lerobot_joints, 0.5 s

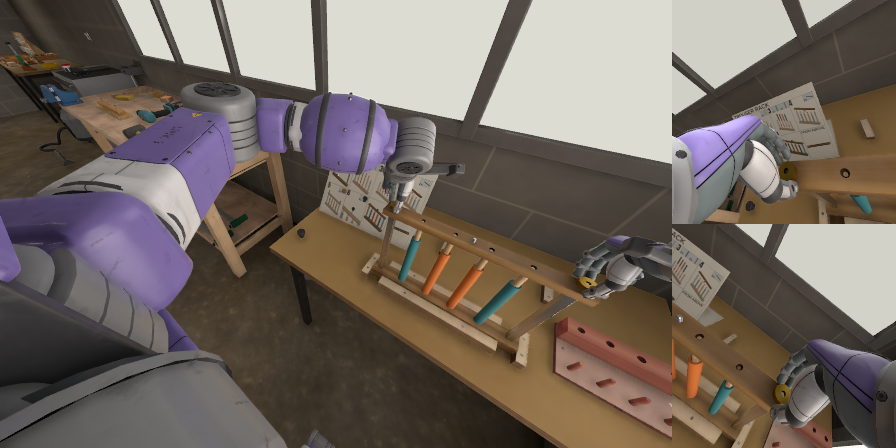R joints 119 47 -122 104 63 -49 66, 532 -189 308, -1 -1 -100, 100 7 -1, 31, tips 15 24 124, 24 70 126, 7 70 125, -10 40 65. L joints 102 43 -98 103 52 -82 93, 534 191 308, 0 0 -100, -88 -48 0, 31, tips 15 -24 124, 24 -70 125, 6 -70 126, -10 -40 65. Torso joints 526. Base. Head 37 44. Camera 86 48 666, 58 43 -70, 60 -80 0
{"right_j1.pos": 119.2, "right_j2.pos": 47.4, "right_j3.pos": -121.7, "right_j4.pos": 103.9, "right_j5.pos": 63.0, "right_j6.pos": -49.4, "right_j7.pos": 65.8, "right_grip.pos": 32, "right_thumb_x.pos": 15.0, "right_thumb_y.pos": 24.0, "right_thumb_z.pos": 124.2, "right_index_x.pos": 23.9, "right_index_y.pos": 70.1, "right_index_z.pos": 125.5, "right_middle_x.pos": 6.7, "right_middle_y.pos": 69.8, "right_middle_z.pos": 125.5, "right_ring_x.pos": -10.1, "right_ring_y.pos": 40.1, "right_ring_z.pos": 64.5, "left_j1.pos": 102.0, "left_j2.pos": 43.4, "left_j3.pos": -98.4, "left_j4.pos": 102.6, "left_j5.pos": 52.0, "left_j6.pos": -82.4, "left_j7.pos": 92.9, "left_grip.pos": 32, "left_thumb_x.pos": 15.1, "left_thumb_y.pos": -23.8, "left_thumb_z.pos": 124.3, "left_index_x.pos": 24.1, "left_index_y.pos": -70.0, "left_index_z.pos": 125.0, "left_middle_x.pos": 5.7, "left_middle_y.pos": -69.9, "left_middle_z.pos": 125.7, "left_ring_x.pos": -9.8, "left_ring_y.pos": -40.1, "left_ring_z.pos": 64.8, "t1.pos": 525.9, "forward.pos": 0.0, "left.pos": 0.0, "turn_left.pos": 0.0, "pan.pos": 36.6, "tilt.pos": 44.1}

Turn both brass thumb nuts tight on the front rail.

{"right_j1.pos": 113.7, "right_j2.pos": 51.4, "right_j3.pos": -115.1, "right_j4.pos": 91.5, "right_j5.pos": 104.4, "right_j6.pos": -38.4, "right_j7.pos": -10.8, "right_grip.pos": 28, "right_thumb_x.pos": 15.0, "right_thumb_y.pos": 26.0, "right_thumb_z.pos": 124.2, "right_index_x.pos": 23.9, "right_index_y.pos": 68.3, "right_index_z.pos": 125.5, "right_middle_x.pos": 6.7, "right_middle_y.pos": 67.8, "right_middle_z.pos": 125.5, "right_ring_x.pos": -10.1, "right_ring_y.pos": 40.6, "right_ring_z.pos": 65.7, "left_j1.pos": 100.4, "left_j2.pos": 30.1, "left_j3.pos": -95.9, "left_j4.pos": 87.0, "left_j5.pos": 59.4, "left_j6.pos": -105.5, "left_j7.pos": 123.6, "left_grip.pos": 24, "left_thumb_x.pos": 15.0, "left_thumb_y.pos": -28.7, "left_thumb_z.pos": 124.3, "left_index_x.pos": 24.1, "left_index_y.pos": -66.2, "left_index_z.pos": 125.0, "left_middle_x.pos": 6.7, "left_middle_y.pos": -65.9, "left_middle_z.pos": 124.7, "left_ring_x.pos": -9.8, "left_ring_y.pos": -40.1, "left_ring_z.pos": 65.8, "t1.pos": 525.0, "forward.pos": -0.1, "left.pos": 0.0, "turn_left.pos": 0.0, "pan.pos": 36.5, "tilt.pos": 44.1}
